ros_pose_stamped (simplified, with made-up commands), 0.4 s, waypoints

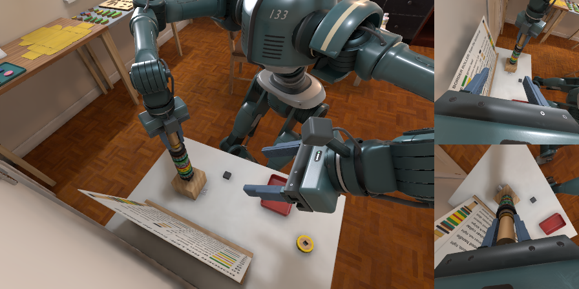R 489 60 277, 0 0 -100, -100 4 0, 31. L 429 333 409, 35 -71 -61, -90 -44 -1, 74. Base. Camera 580 454 728, -31 -53 -79, -80 59 -8
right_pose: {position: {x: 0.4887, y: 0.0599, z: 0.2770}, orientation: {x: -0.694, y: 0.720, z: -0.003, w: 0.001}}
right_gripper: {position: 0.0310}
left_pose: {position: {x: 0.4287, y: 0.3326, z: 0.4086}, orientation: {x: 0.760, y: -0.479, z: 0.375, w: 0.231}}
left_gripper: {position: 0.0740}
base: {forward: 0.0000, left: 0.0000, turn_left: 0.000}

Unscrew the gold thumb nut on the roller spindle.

right_pose: {position: {x: 0.4889, y: 0.0598, z: 0.2760}, orientation: {x: -0.929, y: 0.370, z: 0.000, w: -0.005}}
right_gripper: {position: 0.0209}
left_pose: {position: {x: 0.4291, y: 0.3324, z: 0.4085}, orientation: {x: 0.760, y: -0.479, z: 0.374, w: 0.231}}
base: {forward: 0.0000, left: -0.0001, turn_left: 0.000}
